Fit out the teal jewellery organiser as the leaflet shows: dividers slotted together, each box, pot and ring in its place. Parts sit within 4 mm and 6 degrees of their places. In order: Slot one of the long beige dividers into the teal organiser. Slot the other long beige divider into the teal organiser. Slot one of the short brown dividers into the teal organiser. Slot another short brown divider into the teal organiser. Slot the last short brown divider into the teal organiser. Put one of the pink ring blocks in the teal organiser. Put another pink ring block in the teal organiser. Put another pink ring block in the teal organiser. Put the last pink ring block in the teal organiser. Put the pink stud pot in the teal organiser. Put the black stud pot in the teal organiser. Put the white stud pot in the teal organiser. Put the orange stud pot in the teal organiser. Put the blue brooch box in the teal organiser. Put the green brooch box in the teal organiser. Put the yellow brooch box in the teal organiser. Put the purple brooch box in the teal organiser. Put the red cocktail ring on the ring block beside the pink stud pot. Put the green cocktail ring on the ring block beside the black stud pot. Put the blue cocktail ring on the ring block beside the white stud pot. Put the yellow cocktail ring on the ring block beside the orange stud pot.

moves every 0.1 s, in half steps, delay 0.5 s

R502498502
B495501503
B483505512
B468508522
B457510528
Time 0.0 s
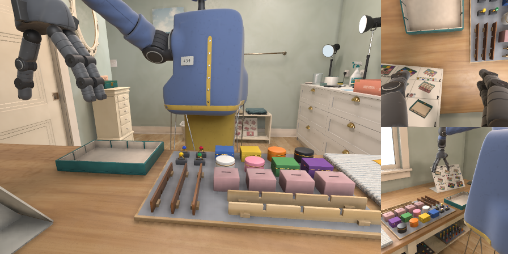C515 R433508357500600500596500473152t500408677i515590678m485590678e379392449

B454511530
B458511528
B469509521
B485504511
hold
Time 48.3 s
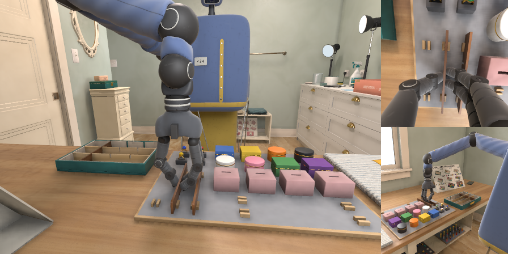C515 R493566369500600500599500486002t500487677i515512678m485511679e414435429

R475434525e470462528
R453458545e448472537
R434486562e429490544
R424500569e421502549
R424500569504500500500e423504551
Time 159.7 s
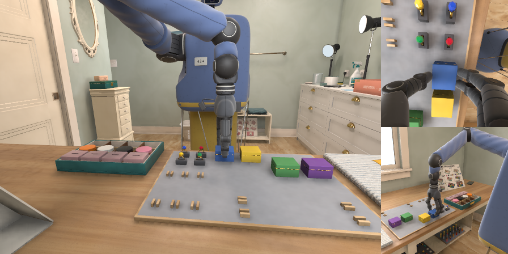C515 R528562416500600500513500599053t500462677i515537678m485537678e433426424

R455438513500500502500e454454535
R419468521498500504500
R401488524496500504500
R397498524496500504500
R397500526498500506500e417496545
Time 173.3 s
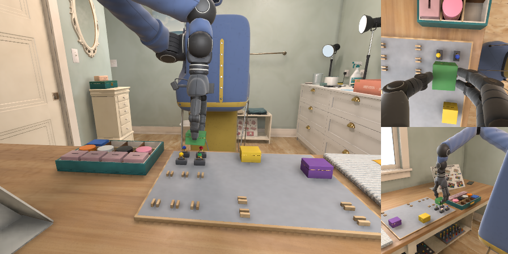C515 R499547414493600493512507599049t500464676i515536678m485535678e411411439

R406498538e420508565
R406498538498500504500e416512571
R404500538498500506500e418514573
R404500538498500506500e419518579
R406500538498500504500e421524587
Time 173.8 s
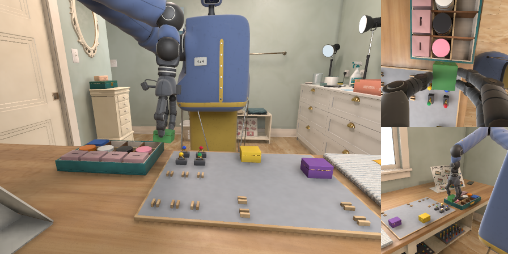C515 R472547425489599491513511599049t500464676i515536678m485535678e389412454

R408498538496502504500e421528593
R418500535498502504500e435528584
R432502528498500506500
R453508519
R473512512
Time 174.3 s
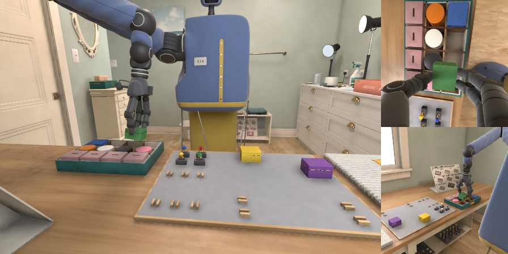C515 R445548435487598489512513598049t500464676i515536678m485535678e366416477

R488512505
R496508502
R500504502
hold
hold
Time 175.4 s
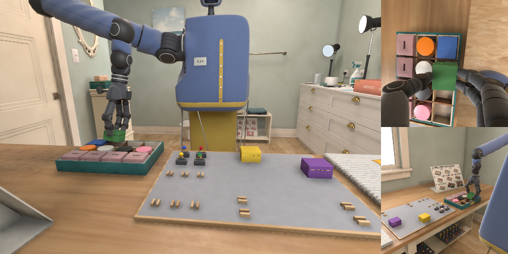C515 R427552442484598488512514598049t500464676i515536678m485535678e353423493

R502504502498500500500
R502510500
R502512500
R504512502
R506508506500500498500
R508502506504500496500
R502502502509500487500e480516533
R496506494513500481500
R490510493515500479500
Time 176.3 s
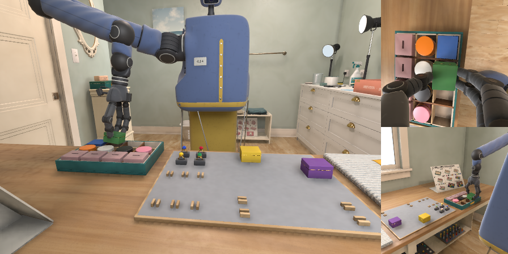C515 R427554442484598487512515598049t500464676i515536678m485535678e353425492

R492512492513502483500t500516496i500487497m500486497
R496506494505502490500t500506499i500496499m500495499
Rt500499500i500501500m500501500
R502496502500500500500t500498500i500502500m500502500
Rt500497500i500503500m500503500
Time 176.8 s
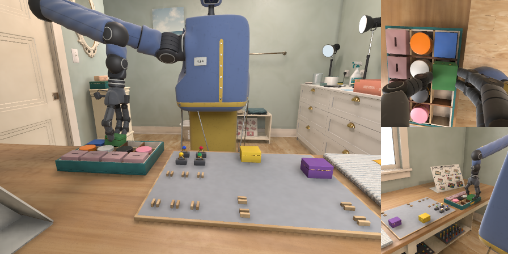C515 R427557442492599493513508599049t500464676i515535678m485535678e349428497

Rt500497500i500503500m500503500
Rm500503500
Ri500502500
hold
Rt500499500m500501500
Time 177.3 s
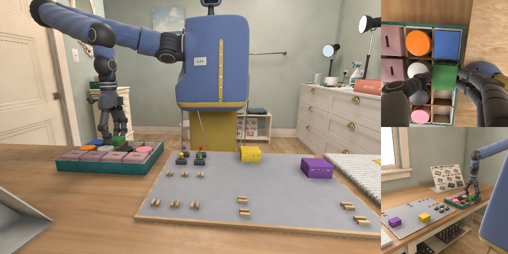C515 R426559441500600499514501599053t500461676i515537678m485537678e346432501

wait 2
R506480502
R514466499t500499500i500501500m500501500
R542466494e519474475
R569476488e538468440
R591486481e551472417
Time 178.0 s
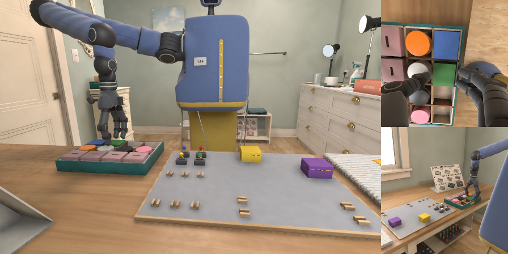C515 R426559441500600499514501599060t500458676i515541678m485541678e346432501

R601496480e559478408
R601500482e565482408
R603498482500498498500e569486412
R603496480e571490416
R603498480e575494419
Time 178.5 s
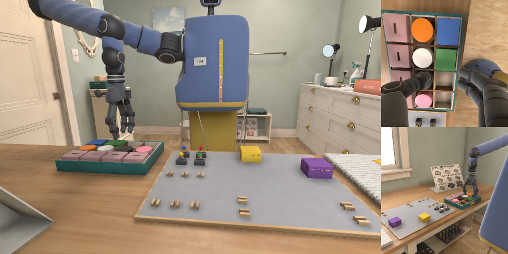C515 R440552438500600499514501599062t500457676i515541678m485541678e355424489

R603498480e574494425
R601498480e578496429
R603498482e580496433
R603498482
R603498480
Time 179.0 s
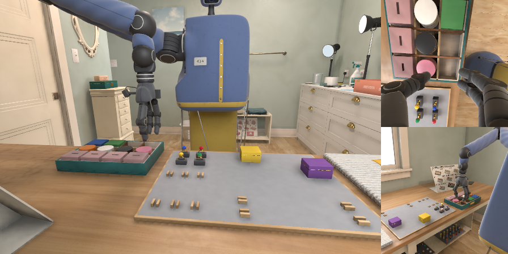C515 R468552432499600499513501599062t500457676i515541678m485541678e376418462

R601500480e585506445
R601498480e587506449
R603496480e587506453
R603498482500500498500e588506459
R601500482e588510463
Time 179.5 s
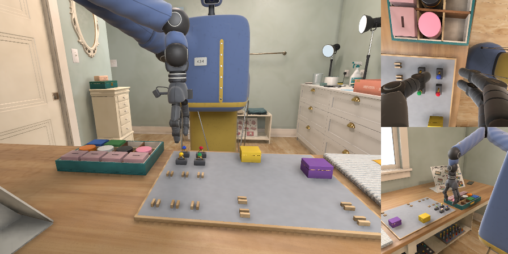C515 R496553425500600499513501599062t500457676i515541678m485541678e401417442

R601498480e586510467
R599498480e586510471
R591498483
R577498487500498500500
R558500491
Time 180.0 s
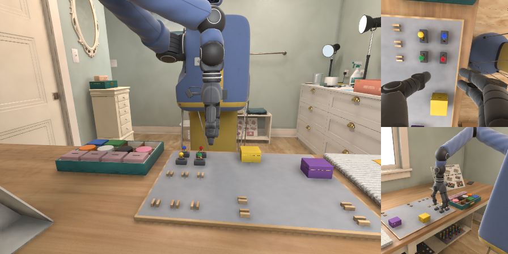C515 R523553419500600500513500599062t500457676i515541678m485541678e428417429

R540500494
R524498497
R516496499
R510498499
R506498502
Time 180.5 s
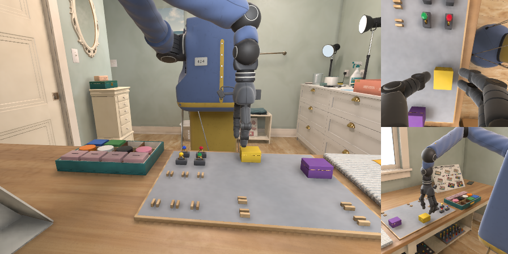C515 R545553414499600500513500599062t500457676i515541678m485541678e446419423

R504498502
hold
hold
hold
hold
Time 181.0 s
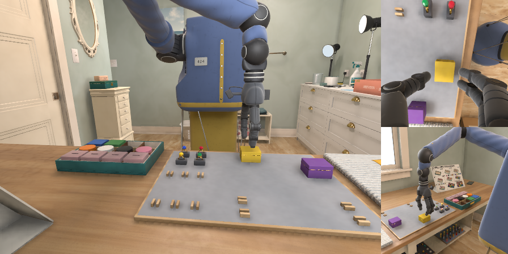C515 R550553413500600500513500599062t500457676i515541678m485541678e452420422

R502508502
R502520502
R502530500500502500500e502520492
R502532500e502522492
R500528502e502524492
R500522502500500500500t500504500i500496500m500496500e500520494
R502510502t500505500i500495500m500495500
R502502502i500495500m500495500
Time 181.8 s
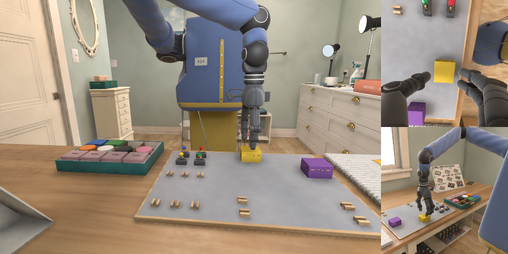C515 R550556413500600500513500599062t500457676i515541678m485541678e453422421

Rt500505500i500495500m500495500
R502500502t500500501i500499500m500499500
Rt500508499i500495499m500494499
R502496502t500516496i500488497m500488497
R502480502t500523493i500484496m500483496
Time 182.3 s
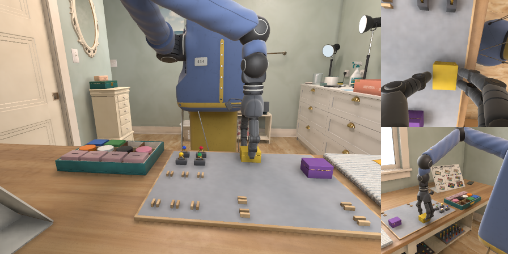C515 R549563413500600500513500599056t500460676i515539678m485539678e454426419

R502460502t500521494i500484496
R498434502t500522494i500482496m500482496
R488422505t500521494e477448521
R457440513498500502500e455454525
R421466521498500504500e433470526
R401488526498500506500e421484525
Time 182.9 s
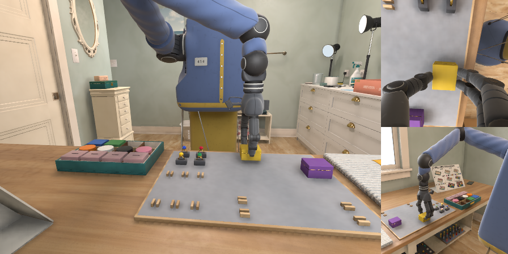C515 R550559413500600500513500599049t500464676i515536678m485536678e453423420

R397498526498500506500e419490525
R399502526496500506500e419494527
R399500528496500506500e420494531
R399500528496500506500e420492535
R399500526496500506500e420494539
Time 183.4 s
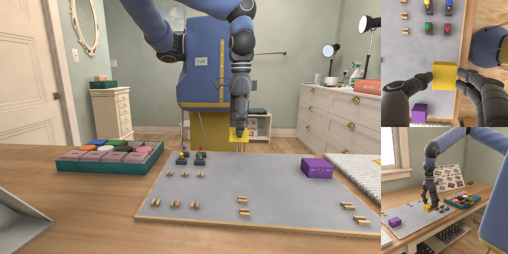C515 R534546417498600498513502599049t500464676i515535678m485535678e438412427

R397502526496500506500e418494543
R397500526498500506500
R399500526496500506500
R399500526496502506500e419504553
R397500526496502508500e419502557
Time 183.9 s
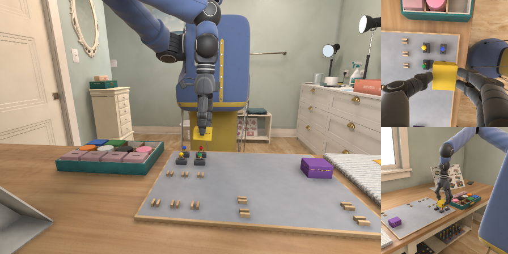C515 R508546424494600494513506599049t500464676i515535678m485535678e420410435

R399500528496500508500e419508559
R399500528496500506500e416512567
R399500526496500506500e414514573
R409502523498500506500e424518569
R425504518498500506500e437520558
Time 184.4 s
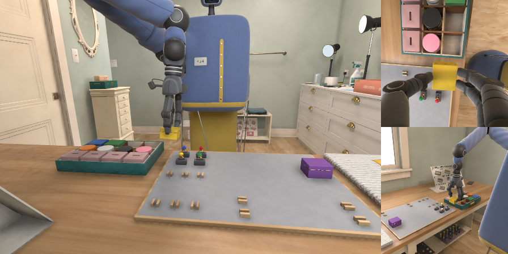C515 R479547431490599491513510599049t500464676i515535678m485535678e397410449

R447508515e456520541
R469512510498500504500
R486512505
R498508502
R502504502
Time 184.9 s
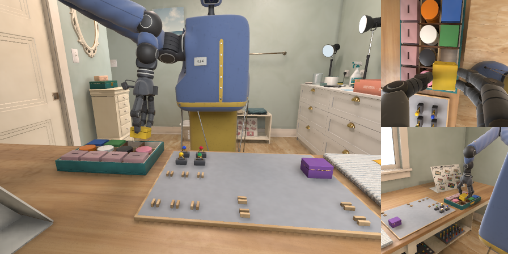C515 R450549438485598488512514598049t500464676i515535678m485535678e371413471

R502500502
hold
hold
hold
R502498500
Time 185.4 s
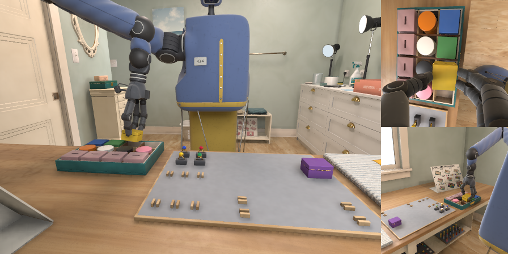C515 R445552439484598488512514598049t500464676i515535678m485535678e368416473

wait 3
R500504502
R500510500502502502500
R500514500
R504512502
R506506506502500498500
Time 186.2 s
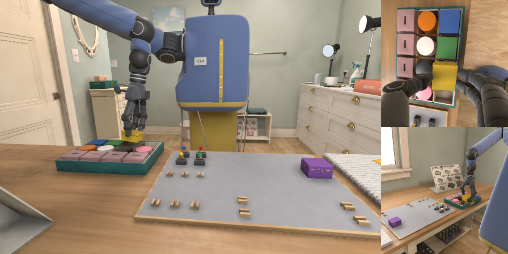C515 R445552439484598488512515598049t500464676i515535678m485535678e368416473

R506502506504500494500
R502504502509500487500
R494506496513500481500
R490510493515500479500
R492510492513500483500t500516496i500487498m500487497
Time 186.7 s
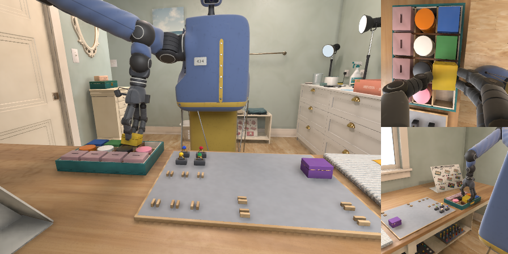C515 R445556439483598490513513598049t500464676i515535678m485535678e369419471

R496504496t500506499i500496499m500495499
Rt500499500i500501500m500501500
R504496500500500498500t500498500i500502500m500502500
Rt500497500i500503500m500503500
Rt500497500i500503500m500503500
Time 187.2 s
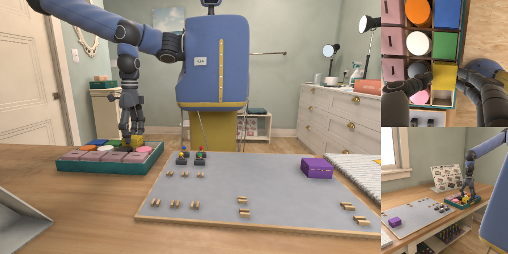C515 R444558439498600501514500599049t500464676i515535678m485535678e358426481

R500496502
hold
Rt500499500m500501500
Rm500501500
Rt500499500i500501500
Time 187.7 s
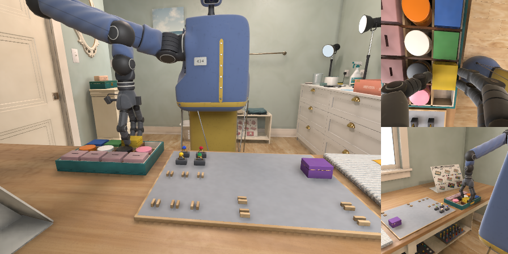C515 R444559438500600501514499599057t500460676i515539678m485539678e357427483

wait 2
R508482500e506486502
R518466497t500499500i500501500m500501500
R543466487
R571478478
R590490471e567480420
R598496466e577482415
R602498468
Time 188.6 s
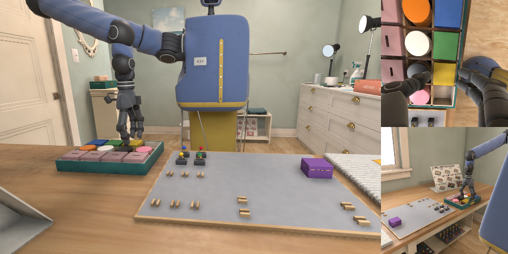C515 R444556438500600501514499599060t500458676i515541678m485541678e358424483

R602496468498498500500
R600496468e582498427
R600498468e578496435
R602498466e581502439
R602498468e583508441
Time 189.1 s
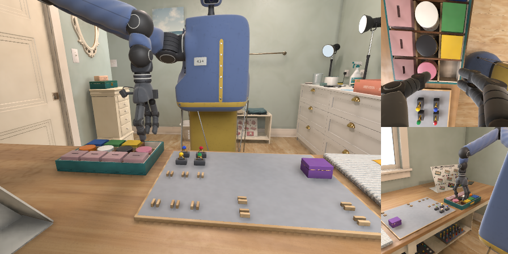C515 R466553430499600502514498599062t500457676i515541678m485541678e378418461

R600500468e581504447
R600498468e583506451
R602498468e583508455
R602498466e584510459
R600498466e584510463
